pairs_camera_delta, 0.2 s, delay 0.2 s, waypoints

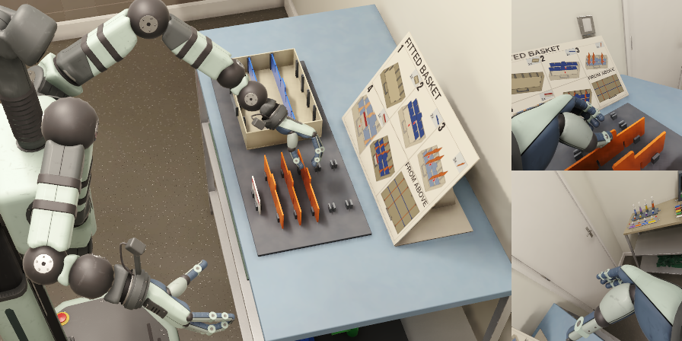R -67 199 1240, 81 -24 53, 45 84 -30, 81, tips 13 -10 103, 18 89 104, 3 90 105, -11 90 102. L 120 -17 1760, 19 96 21, -98 19 2, 19, tips 13 -24 104, 18 -55 106, 3 -55 105, -11 -56 102. Base. Camera 1432, -2 -65 -76

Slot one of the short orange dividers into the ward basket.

R: position x=+0 y=+0 z=+0 rotation rx=+0.0 ry=+0.0 rz=+0.0 | L: position x=+2 y=+11 z=+7 grip=+1 thumb thumb_x=+0 thumb_y=+0 thumb_z=+0 index index_x=+0 index_y=+0 index_z=+0 middle middle_x=+0 middle_y=+0 middle_z=+0 ring ring_x=+0 ring_y=+0 ring_z=+0
